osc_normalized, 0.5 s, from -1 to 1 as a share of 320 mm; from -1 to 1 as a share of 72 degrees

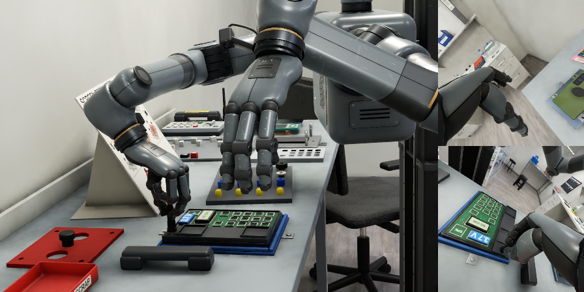R 438 207 71, 0 -1 -100, -91 41 0, 6, tips 17 33 123, 24 56 124, 6 56 125, -13 40 66. L 283 598 248, -1 2 -100, -39 -92 -1, 96, tips 17 13 122, 29 -106 123, 6 -107 125, -18 -107 121. Base. Camera 298 1381 460, 4 -97 -23, -100 -2 -6

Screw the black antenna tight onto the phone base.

[0.002, 0.000, 0.001, 0.000, -0.006, -0.262, 1.00, 0.003, 0.013, -0.003, -0.003, -0.006, -0.001, 0.000, -0.004, -0.003, 0.000, 0.000, -0.011, 0.000, 0.000, 0.000, 0.000, 0.000, 0.000, -1.00, 0.000, 0.000, 0.000, 0.000, 0.000, 0.000, 0.000, 0.000, 0.000, 0.000, 0.000, 0.000, 0.000, 0.000, 0.000]
